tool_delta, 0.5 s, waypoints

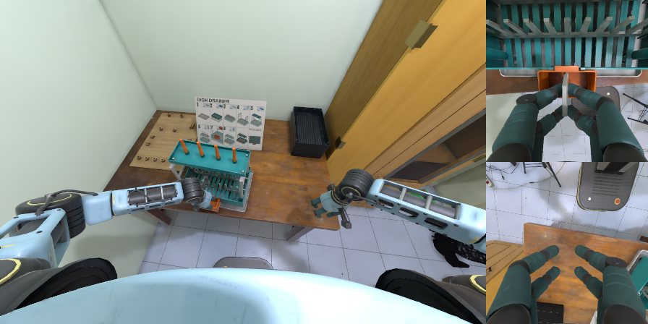R 307 620 200, 0 100 0, -100 0 -6, 22, tips 19 -19 131, 19 19 131, -19 19 131, -19 -19 131. L -171 715 266, 0 98 18, 97 4 -22, 0, tips 19 6 130, 19 -7 130, -19 -4 130, -19 4 129. Base. Camera 829, 0 82 57, 100 0 0

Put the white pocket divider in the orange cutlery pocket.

R500500500500500500501t500500499i500501500m500500500r500499500 L496501522t500471480i501544455m500541460r500459460 B500500500
